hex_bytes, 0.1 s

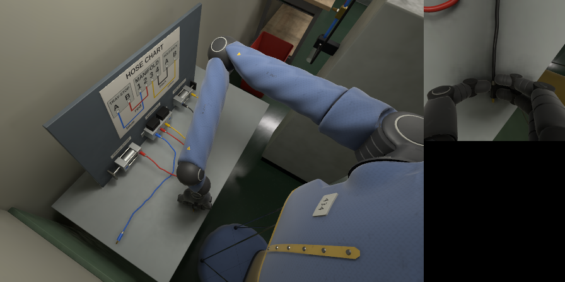R 69 1010 238, 1 100 -1, 99 -1 -11, 7, tips 0 -18 158, 15 10 159, -15 14 159. Base. Camera 1011, 13 86 49, 99 -15 0

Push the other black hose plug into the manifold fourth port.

800800800800800800FFF8008207EE8007EB7EE8007E77EF800800800
